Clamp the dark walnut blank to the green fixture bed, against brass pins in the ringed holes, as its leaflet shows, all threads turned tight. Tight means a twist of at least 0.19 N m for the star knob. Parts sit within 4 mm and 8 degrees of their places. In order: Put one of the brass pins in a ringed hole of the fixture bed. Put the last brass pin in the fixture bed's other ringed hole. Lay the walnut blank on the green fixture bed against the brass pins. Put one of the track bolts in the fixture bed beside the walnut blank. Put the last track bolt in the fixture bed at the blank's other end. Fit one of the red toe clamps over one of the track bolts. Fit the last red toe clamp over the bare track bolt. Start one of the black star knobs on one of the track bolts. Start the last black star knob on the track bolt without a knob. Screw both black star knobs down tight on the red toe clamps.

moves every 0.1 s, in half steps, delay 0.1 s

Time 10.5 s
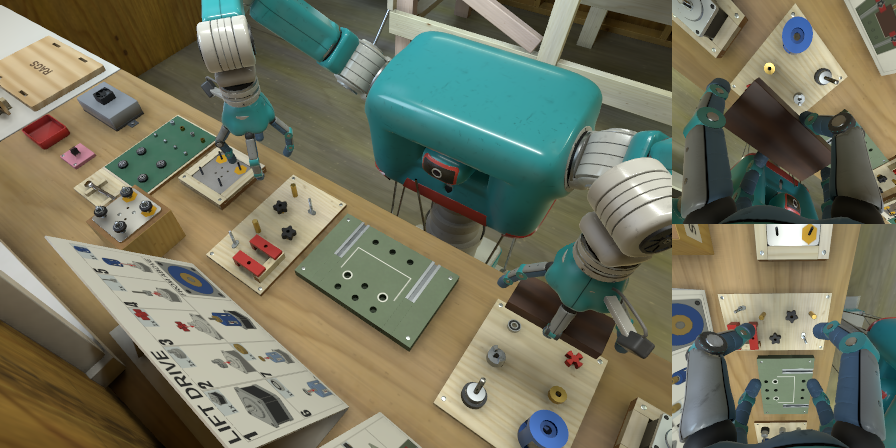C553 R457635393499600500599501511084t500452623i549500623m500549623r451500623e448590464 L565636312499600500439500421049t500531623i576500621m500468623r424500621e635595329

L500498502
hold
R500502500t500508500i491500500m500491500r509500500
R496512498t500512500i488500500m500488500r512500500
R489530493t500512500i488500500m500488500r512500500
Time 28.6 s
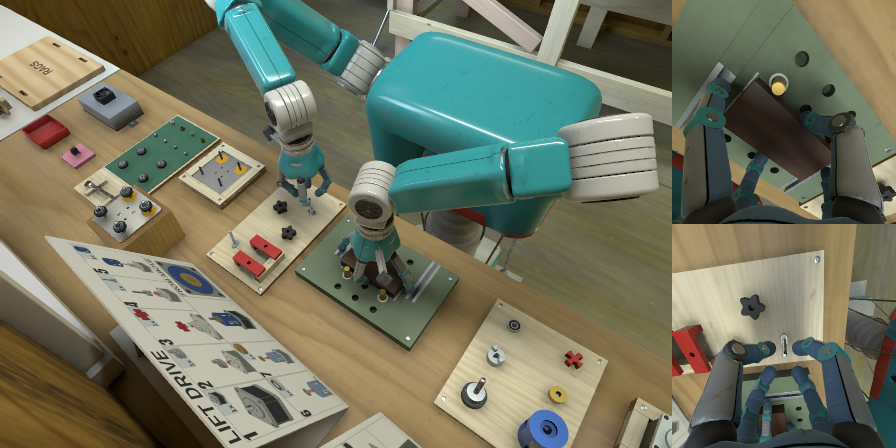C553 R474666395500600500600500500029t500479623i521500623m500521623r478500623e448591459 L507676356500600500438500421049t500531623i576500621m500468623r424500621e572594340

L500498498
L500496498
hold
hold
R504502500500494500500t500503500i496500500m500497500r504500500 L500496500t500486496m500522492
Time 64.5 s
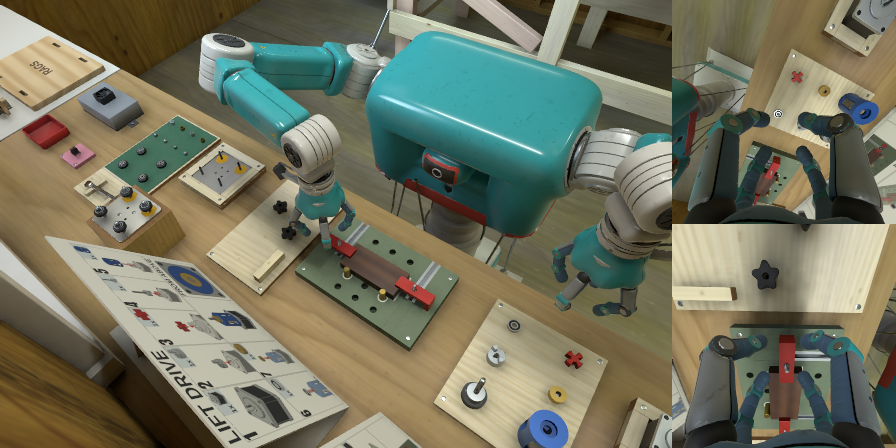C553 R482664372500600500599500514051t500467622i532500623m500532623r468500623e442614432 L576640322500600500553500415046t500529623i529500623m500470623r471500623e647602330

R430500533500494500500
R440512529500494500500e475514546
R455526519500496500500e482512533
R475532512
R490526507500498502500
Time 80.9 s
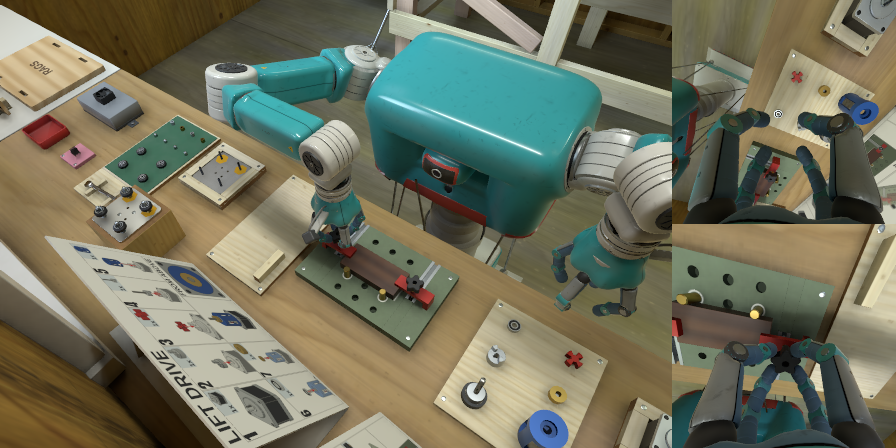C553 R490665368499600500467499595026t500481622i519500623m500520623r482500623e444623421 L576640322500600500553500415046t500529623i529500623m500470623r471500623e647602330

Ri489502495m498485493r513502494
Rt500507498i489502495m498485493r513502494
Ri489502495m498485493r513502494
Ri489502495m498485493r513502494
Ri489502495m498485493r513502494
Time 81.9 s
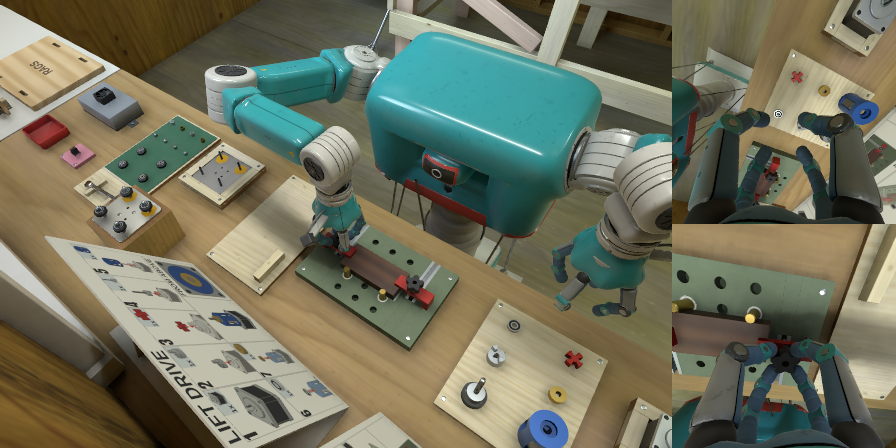C553 R490668368500600500481500598026t500481623i518500623m500520623r482500623e444623422 L576640322500600500553500415046t500529623i529500623m500470623r471500623e647602330

R502498502500616502500i489502495m498485493r513502494e504480506
R500500502500616502500i489502495m498485493r513502494
R500498504500616502500i489502495m498485493r513502494e507474508
R500498504500616502500i489502495m498485493r513502494
R502500502500616502500i489502495m498485493r513502494
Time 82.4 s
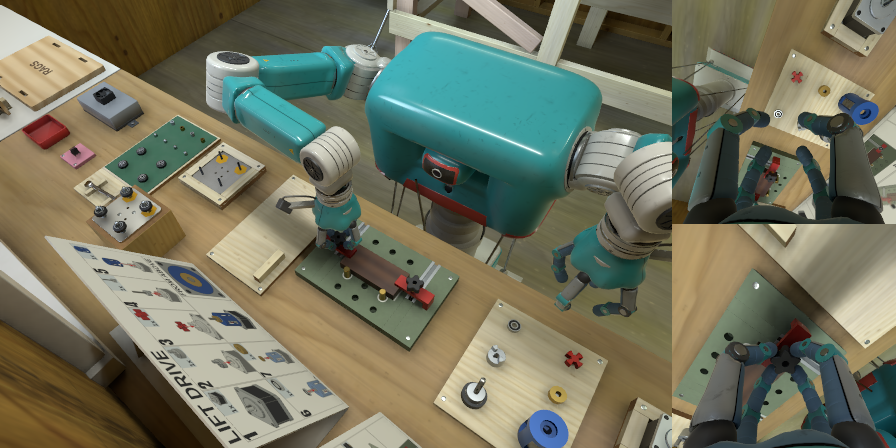C553 R491668367500600500576500566026t500481623i519500623m500520623r482500623e445617423 L576640322500600500553500415046t500529623i529500623m500470623r471500623e647602330

R502500502500616500500i489502495m498485493r513502494e509476507
R502500502500616500500i489502495m498485493r513502495
R502500504502616502500i489502495m498485493r513502495
R502500502502616502500i489502495m498485493r513502495e512474505
R502500502500616502500i489502495m498485493r513502494
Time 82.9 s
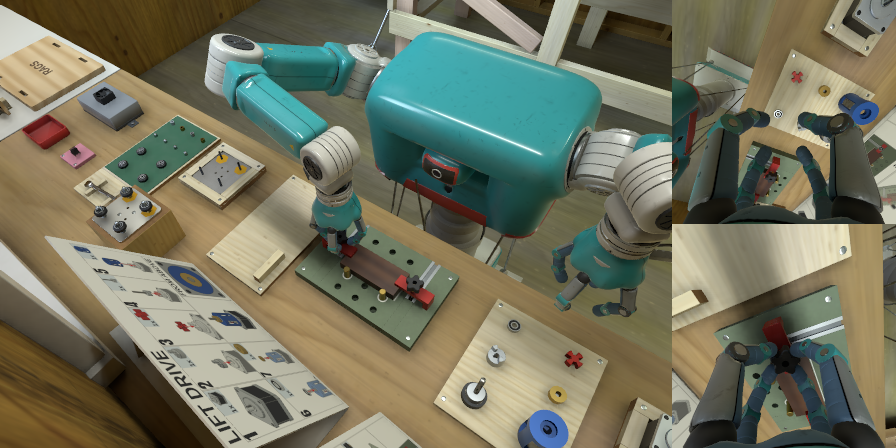C553 R491668367500600500594500466026t500481623i518500623m500520623r482500623e448611425 L576640322500600500553500415046t500529623i529500623m500470623r471500623e647602330

R502500502500616502500i489502495m498485493r513502494
R502500502500616500500i490502495m498485493r513502494e515474507
R502500502500616500500i490502495m498485493r513502494
R502500502500616500500i489502495m498485493r512502494e519472507
R502500502500618502500i489502495m498485493r512502494
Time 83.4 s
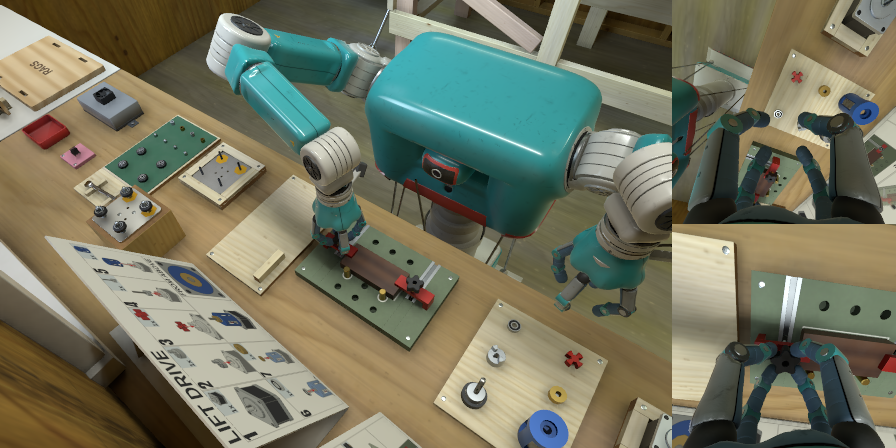C553 R491668367499600500515500401026t500481623i519500623m500520623r482500623e452604427 L576640322500600500553500415046t500529623i529500623m500470623r471500623e647602330

R502500502500618502500i490502495m498485493r512502495
R502500502500616500500i490502495m498485493r513502495e522472504
R502500502500616500500i490502496m497485493r513502495
R504500500500616502500i490502496m497485493r514502494
R504500500500616502500i490502496m497485493r513502494e532470504
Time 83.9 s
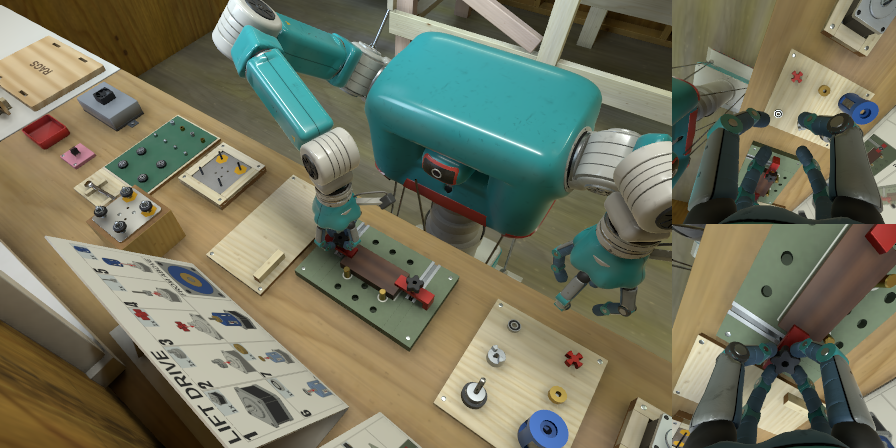C553 R491668368500600500420500440026t500481623i518500623m500520623r482500623e457596429 L576640322500600500553500415046t500529623i529500623m500470623r471500623e647602330

R502500500500616502500i490502496m497485493r513502494
R502500500498616502500i490502496m497485493r513502494
R502500500498608502500i490502496m497485493r513502494e534472503
R500500500500568500500i490502496m497485493r513502494
R500500500500526500500i490503496m497485493r513502494
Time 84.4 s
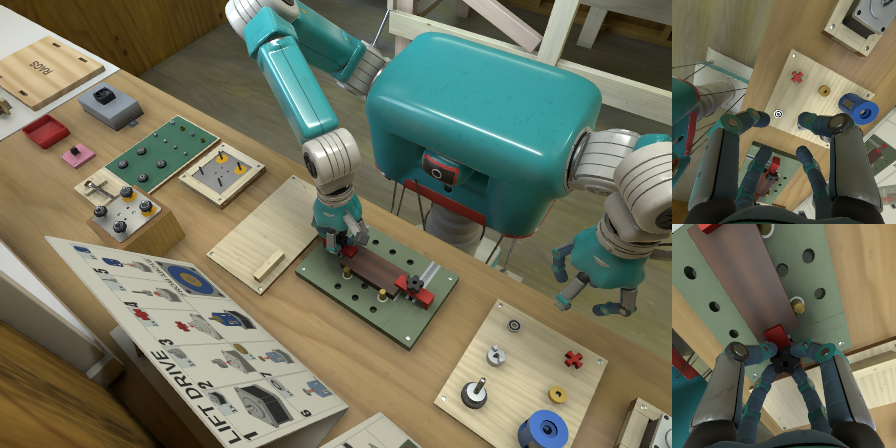C553 R491668368499600500408499539026t500481623i519500623m500520623r482500623e466588430 L576640322500600500553500415046t500529623i529500623m500470623r471500623e647602330

Ri490503496m497485493r513502494
Ri490503496m497485493r513503494
Rt500505498i492502497m498489495r510502496 L500498502
R500500500500494500500t500502499i497501499m499496499r503501499 L488502505500496500500
R500500500500490500500t500499500i501500500m500501500r499500500 L471506512500492500500
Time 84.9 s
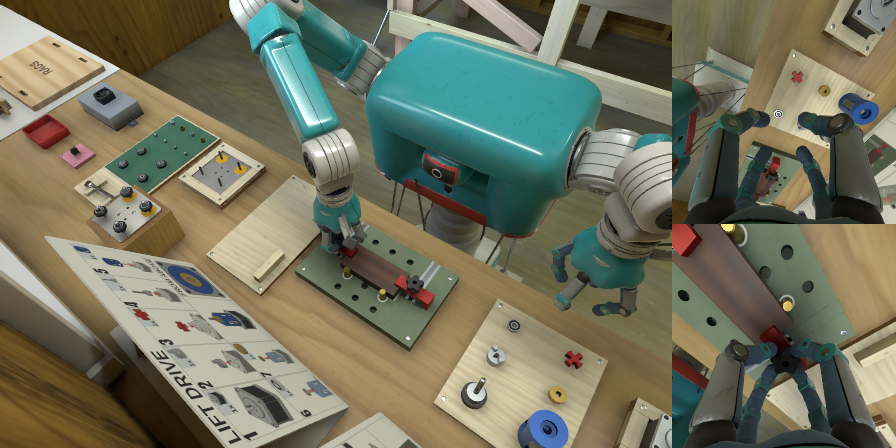C553 R491668368500600500413500549026t500481623i519500623m500520623r482500623e467588430 L576640322500600500554500416046t500529623i529500623m500470623r471500623e647602330

R500500500500480500500t500498500i502500500m500502500r498500500 L444514524500486500500
R500500502500464500500t500497500i503500500m500503500r497500500 L420522536500480500500
R500498502500430498500t500496500i504500500m500503500r496500500e480514499 L401528543500476500500
R502498500500400498500t500495500i506500500m500504500r494500500 L391532546500474502500
R502496500500384498500 L387532548500472502500
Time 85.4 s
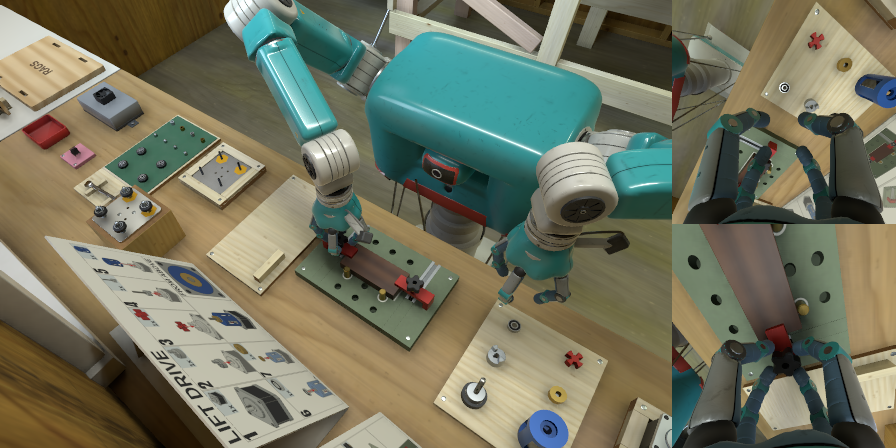C553 R491668368500600500401500512034t500476623i523500623m500524623r478500623e464590430 L556647330501600500567499426046t500529623i529500623m500470623r471500623e632595328

R500496500500380498500e467530494 L389532546500470502500e383470515
R500498502500380498500r498500500 L397532544500472500500e389478520
R502498502500380498500 L411536541500476502500e399492520
R502498502500382498500 L430550531500482502500
R502496502500382498500e478528496 L451562522500488502500
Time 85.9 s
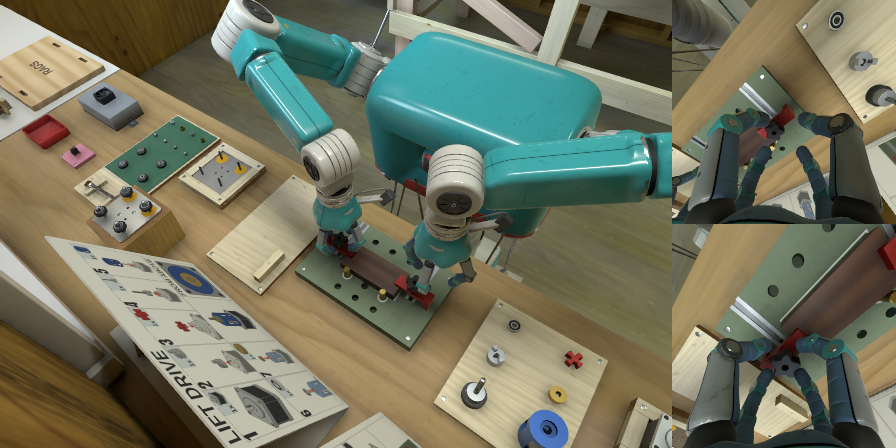C553 R491668368500600501444500417040t500473623i526500623m500526623r474500623e456598428 L529657341500600500583500444046t500529623i529500623m500470623r471500623e602588332

R502496502500382500500 L475554512
R502496502500380500500e483526493 L492538505500498500500
R502498500500380498500 L500520502
R502498500500380498500e483528493
R500498502500380498500
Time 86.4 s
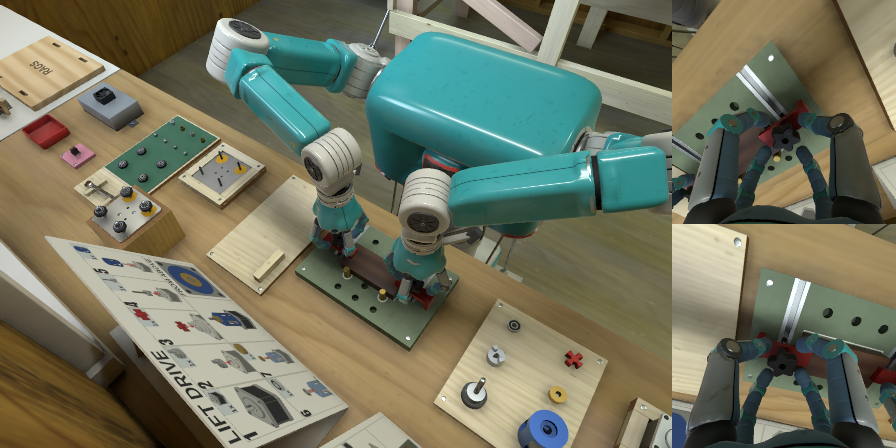C553 R491668367500600500548500413040t500473623i527500623m500526623r473500623e450606426 L524668343500600500585500448046t500529623i529500623m500470623r471500623e592591332

R502496502500380498500e488524495
R502498502500382498500
R502498502500382500500
R502498502500380500500e491524493
R502498500500380498500
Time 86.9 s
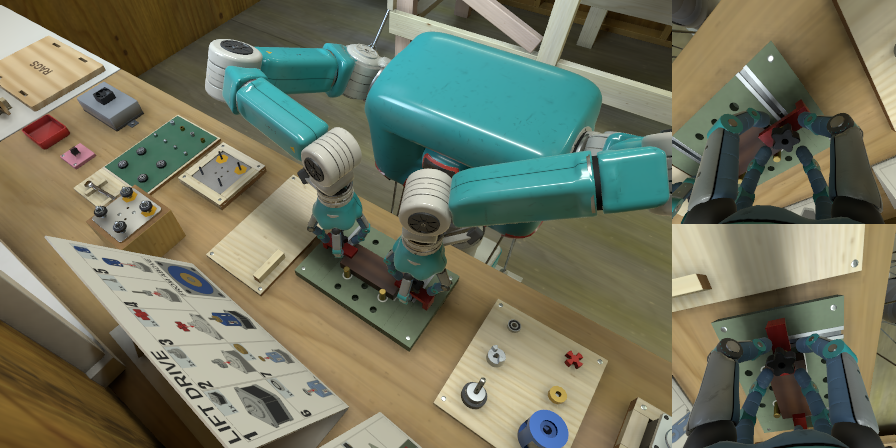C553 R491668368499600500600501503040t500473623i527500623m500526623r473500623e447613424 L524668343500600500585500448046t500529623i529500623m500470623r471500623e592591332

R502496500500380498500e494520494
R500498502500380498500
R500496502500382498500
R500498502500382498500e494522494
R500498502500382498500
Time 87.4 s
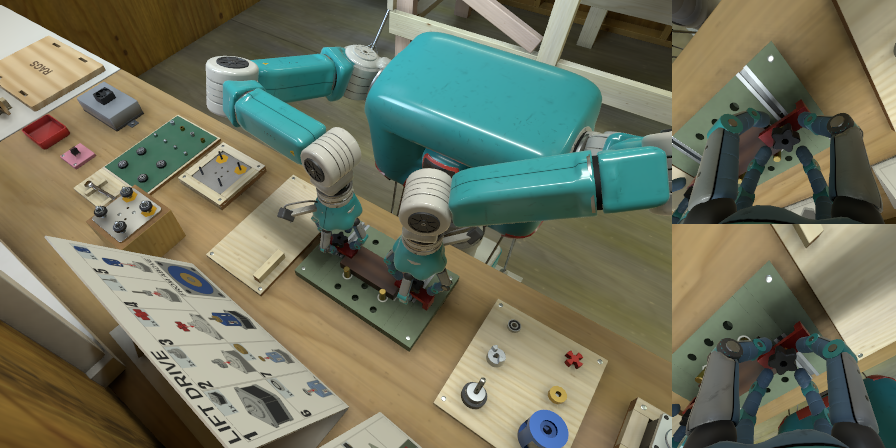C553 R491668368500600500542500591040t500473623i527500623m500526623r473500623e445620422 L524668343500600500585500448046t500529623i529500623m500470623r471500623e592591332

R502496502498388500500
R502498500500428500500
hold
R502498502500496500500
hold
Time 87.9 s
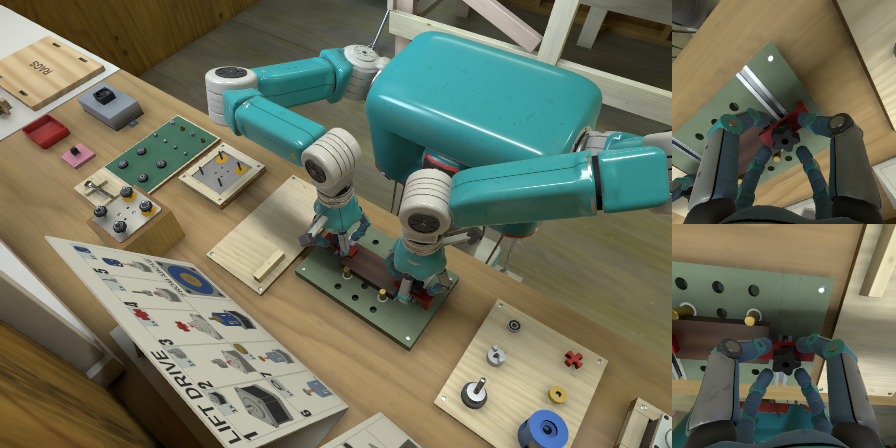C553 R491668367500600501479499598040t500473623i527500623m500526623r473500623e444624421 L524668343500600500585500448046t500529623i529500623m500470623r471500623e592591332

R500496502t500504500i496500500m500495500r504500500 Lt500496500i497500500m500503500r503500500
R498494500i495500500r505500500 L500496498500506500500t500495500i496500500m500504500r504500500
R496492500t500504500m500495500 L498496498500514500500t500495500i496500500m500504500r504500500
Rt500504500i495500500m500494500r505500500 L498496498500524502500t500495500i496500500m500504500r504500500
Rt500504500i495500500m500494500r505500500 L500496500500538502500t500495500i496500500m500504500r504500500
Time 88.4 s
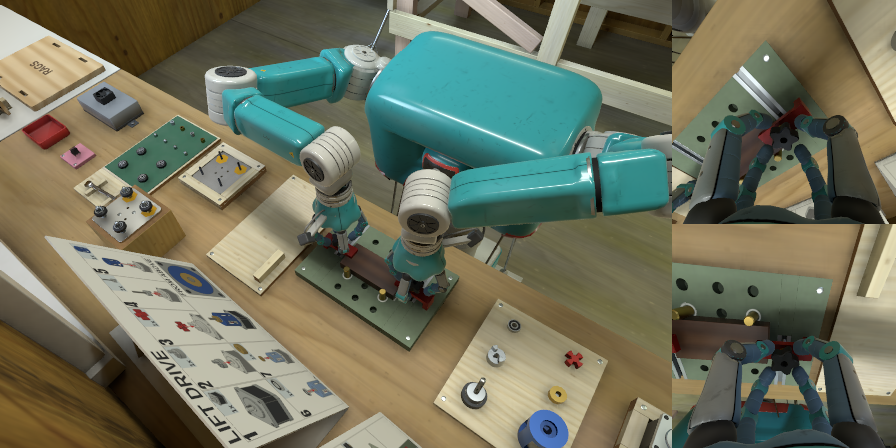C553 R490668367500600500479500598031t500478623i522500623m500522623r478500623e444624421 L523668343500600500581500442037t500524623i526500623m500474623r474500623e592591331

R502496502500506500500t500504500i495500500m500494500r505500500 L502496502500568500500t500495500i496500500m500504500r504500500
R500496502500514500500t500501500i499500500m500498500r501500500e500492504 L500498502498598500500t500495500i496500500m500504500r504500500
R500498500500524500500t500504498i494500497m500494497r506500497 L500498500498612500500t500495500i496500500m500504500r504500500
R502498500500538500500t500507496i489500494m500489494r512500494 L502498502498616500500t500501500i496500500m500499500r499500500
R502498502500570502500t500510496i486500494m500486493r515500493 L502498502500616500500t500499500i499500500m500501500r501500500
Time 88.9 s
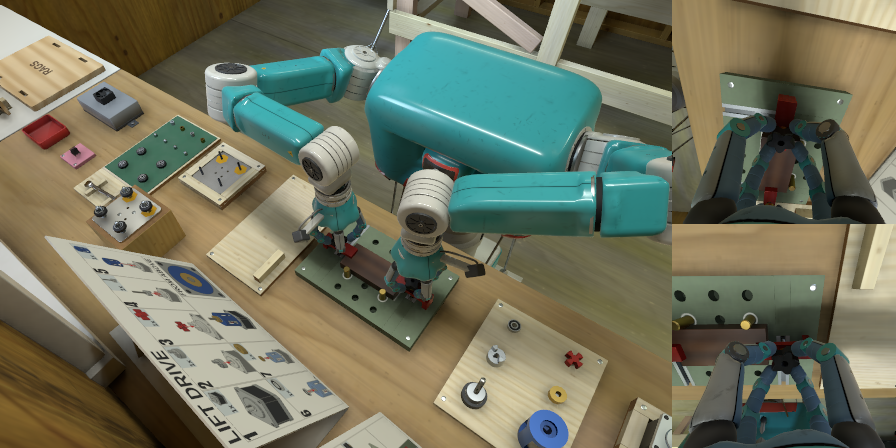C553 R490668367500600500492500600025t500479623i519500623m500518624r480500623e444623422 L523668343500600500517500402026t500517623i521500623m500478623r479500623e592597326

R500496502500600502500i489500495m500488494r514500494e505478508 L502498502500618500500t500495498i495500498m500506498r506500498e499524482
R500496502500616502500t500510496 L500496500498616500500t500491496i491500496m500512496r510500496
R500496502498620502500i491500496 L500496502498616500500i491500496m500512495r510500496
R502498502500620502500t500509496e507476508 L500498502500616500500t500496498i491500496r507500497
R502498502500618502500 L502496502500616500500m500512495
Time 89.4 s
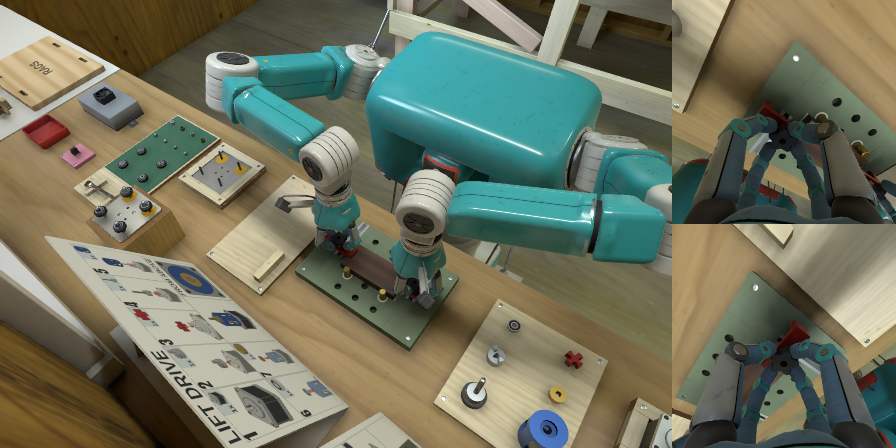C553 R490668367500600500577500564023t500480623i517500622m500516623r480500623e445618423 L523668343500600500421500438023t500514622i519500623m500478623r482500622e592604321

R502496502500620502500 L502496500498616502500
R500498502500620502500e509474507 L502496500498616500500i492499497r506499498e499522488
R500498502500620502500 L502496500498618500500i492499497r506499498
R500498502500618502500t500510495i491499496m499490495r514499493e513472507 L500498502500618500500i492499497r506499498
R500498502500620502500i491499496m499490495r514499493 L500498502500616500500i492499497r506499498
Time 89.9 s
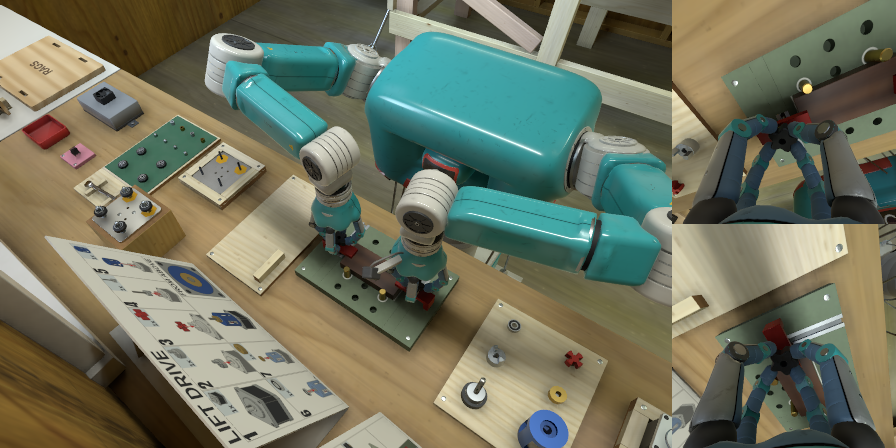C553 R490668367499600500592501461023t500479623i517500622m500516622r480500623e448611425 L523668343500600500408500540023t500514622i519500622m500478623r482500622e592611317

R502496502500620502500i491498496m499490495r514498493 L500496502498616500500i492499497r506499498e493520492
R502496502500620500500i491498496m499490495r514498494 L500498500498616500500i492498496r506498497
R500498502500620502500i491498496m498490495r514498494e517470507 L502498500498616500500i492498496m500513494r506498497
R500498502500620502500i491498496m498490495r514498494 L502496500500618500500i492498496r506498497
R502496500500618502500i491498497m498490496r514498494 L502496502498618500500i493498497r505498498
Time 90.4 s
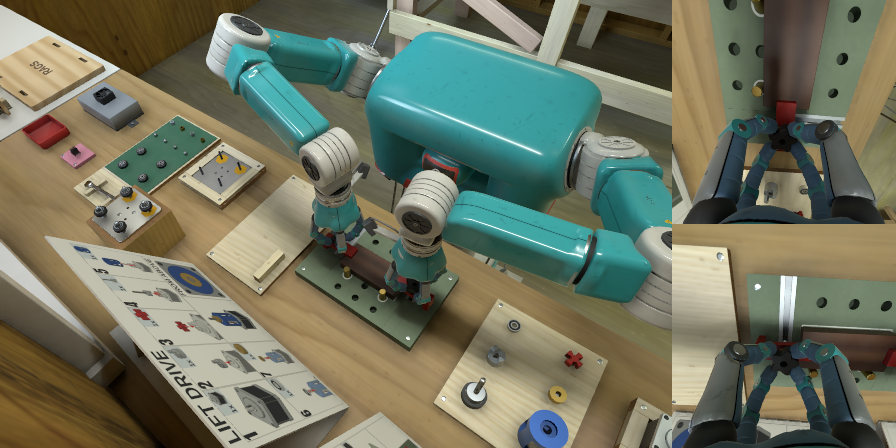C553 R490668367499600500506500400023t500480623i517500622m500516622r480500623e451604427 L523668343500600500491500600023t500514622i519500622m500478623r482500622e590618314

R500498502500618502500i492498497m498490496r514498494e521470506 L500496502498616500500t500498499i493498497r505498498e496520496
R500498502500620502500i492498497m498490496r514498494 L500496502498616500500i493498497r506498498
R502498502498620502500i491498496m498490495r514498493 L500496502500616500500i493497497r506497498
R500498502500618502500i491498496m498490495r514498493e529470506 L500498500500616500500i493497497r506497498e496518496
R500498502500618502500i492498496m498490495r514498493 L500496500498616500500t500498500i493497497r506497498
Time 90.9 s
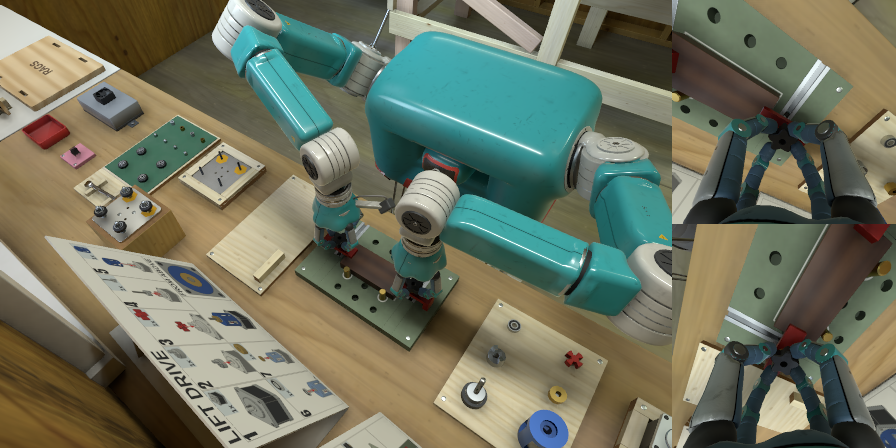C553 R490668367500600500414500449023t500480623i517500622m500516622r480500623e457597429 L523668343500600501583500556023t500514622i519500622m500478623r482500622e589624312

R500496502500620502500i492498497m498490496r514498494 L500496502498610500500i493497497r506497497
R500498502500620502500i492497497m498490496r514497494e534468505 L500498502498570500500i493497497r506497497
R500498500500612502500i492497497m498491496r514497494 L500496502500526500500i493497497m500514494r506497497
R500496502500570502500i492497497m498490496r514497494 L502496502500504500500t500499499i492497497r505497498
R500498502500526500500i492497497m498490496r515497494 Li493497497m500513494r505497498
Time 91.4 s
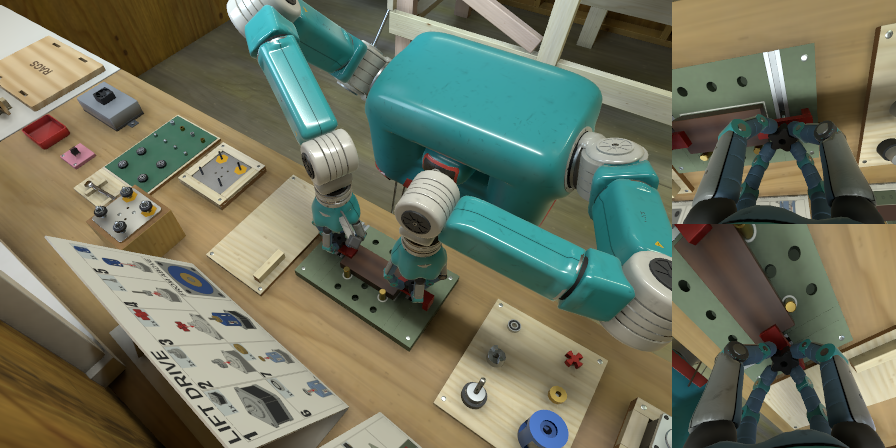C553 R490668367500600500412499548024t500480623i518500622m500517623r480500623e465589430 L523668343500600500600500495023t500514623i519500622m500478623r482500622e588627311

Ri492497496m498490495r515497493 Li493497497r505497498
Ri492497496m497490495r514497493 Li493497497m500514494r505497498
Rt500508497i494498498m498493497r511498496 Li494497498m500510496r504497498
R500498502500496500500t500503499i498499500m499498499r504499499 Lt500499500i498499500m500504499r501499500
R500498502500490500500t500499500i501500500m500501500r499500500 Lt500501500i501500500m500499500r499500500
R500498502500480500500t500498500i502500500m500502500r498500500 L500498500500496500500t500502500i502500500m500498500r498500500
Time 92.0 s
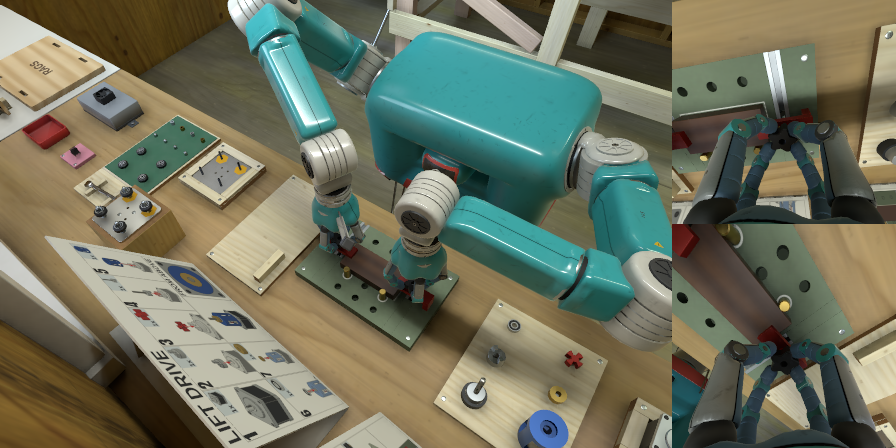C553 R490668367500600500414500551024t500479623i518500623m500517623r480500623e466588430 L523668343500600500600500496024t500515622i519500623m500478623r482500622e588627311

R502498500500466500500t500497500i503500500m500503500r497500500 L500498500500490500500t500504500i503500500m500497500r497500500
R502498500500432500500t500496500i504500500m500505500r496500500e484514497 L500498502500482500500t500505500i504500500m500496500r496500500
R502496502500400500500t500495500i506500500m500508500r496500500 L500496502500468500500t500509500i507500500m500495499r494500500
R502496502500384498500t500498500e468528496 L502496502500436500500i505500500m500498499
R500498502500382498500 L502498502500406500500t500505501i502500501m500501500r496500501
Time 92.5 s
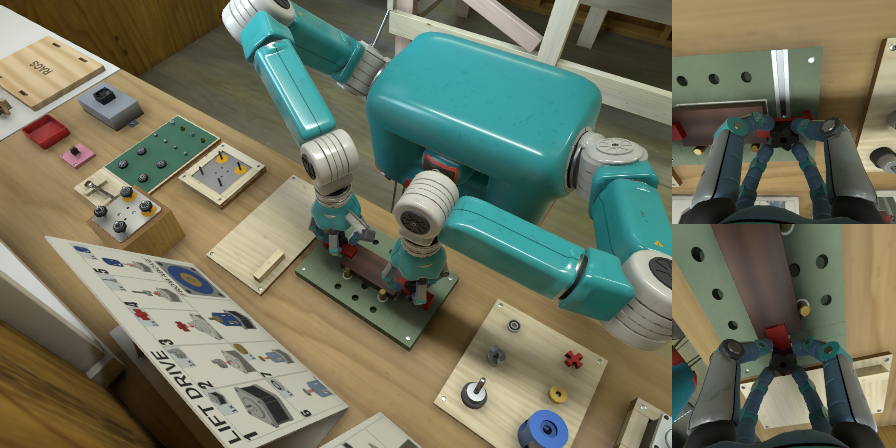C553 R491668367499600500400499504035t500474623i523500623m500522623r475500623e462592429 L523668343500600500599500510035t500521622i524500623m500473623r478500622e588626312

R500498502500380498500i502500501e471530494 L502498502500392500500e506478506
R500496502500380498500 L500496502500388502500t500501501m500501500
R502496500500380498500e477530494 L500496502500388502500t500501500
R502498500500380498500 L502498502502388500500
R502498502500380498500e481528493 L502498500502388500500e504478506
